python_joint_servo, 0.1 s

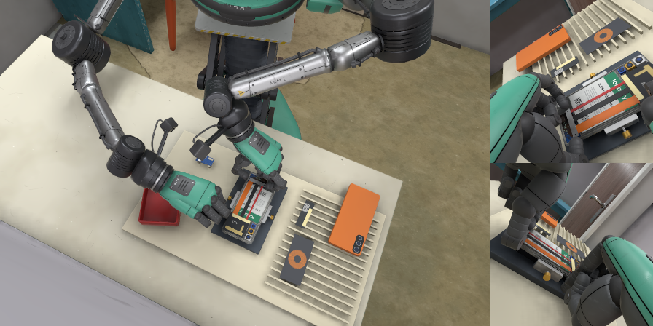R joints 78 27 -64 76 111 -43 -51, 623 60 27, 14 49 -86, 23 83 51, 0, tips 21 44 80, 17 47 124, 6 44 74, -10 40 67, -23 39 60. L joints 124 24 -113 99 80 -100 149, 548 118 30, 15 -4 -99, -26 -97 0, 25, tips 17 -19 106, 17 -75 108, 6 -43 74, -10 -40 66, -22 -39 60. Torso joints 165. Base. Camera 836 132 720, -43 -6 -90, -18 98 2
right.servo_j([1.366, 0.463, -1.117, 1.322, 1.935, -0.753, -0.883])
right.gripper.move(0.000)
right.move_thumb(0.021, 0.044, 0.080)
right.move_index(0.017, 0.047, 0.124)
right.move_middle(0.006, 0.044, 0.074)
right.move_ring(-0.010, 0.040, 0.067)
right.move_little(-0.023, 0.039, 0.060)
left.servo_j([2.172, 0.416, -1.976, 1.734, 1.398, -1.749, 2.595])
left.gripper.move(0.025)
left.move_thumb(0.017, -0.019, 0.106)
left.move_index(0.017, -0.075, 0.108)
left.move_middle(0.006, -0.043, 0.074)
left.move_ring(-0.010, -0.040, 0.066)
left.move_little(-0.022, -0.039, 0.060)
torso.move(0.165)
base.move(0.000, 0.000, 0.000)

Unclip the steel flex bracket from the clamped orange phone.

right.servo_j([1.359, 0.458, -1.122, 1.311, 1.933, -0.756, -0.891])
right.move_thumb(0.021, 0.044, 0.081)
right.move_index(0.017, 0.044, 0.123)
right.move_little(-0.022, 0.039, 0.060)
left.servo_j([2.171, 0.415, -1.976, 1.730, 1.398, -1.749, 2.592])
left.gripper.move(0.023)
left.move_thumb(0.017, -0.021, 0.106)
left.move_index(0.017, -0.072, 0.108)
left.move_middle(0.006, -0.044, 0.074)
left.move_little(-0.021, -0.039, 0.059)
